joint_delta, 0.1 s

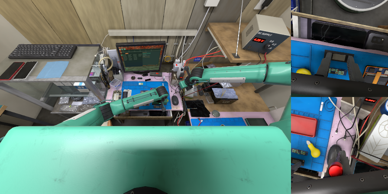R joints 90 53 -124 109 -115 47 -135, 557 -278 138, 24 10 -96, 38 -92 0, 6. L joints 38 1 -74 81 36 -92 71, 456 -105 24, 0 1 -100, 0 100 1, 36. Torso joints 741. Base. Head 0 60. Camera 122 -2 765, 50 0 -87, 0 -100 0

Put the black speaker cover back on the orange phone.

R500500500500500500500494 L497498498490497509496500 B500500500
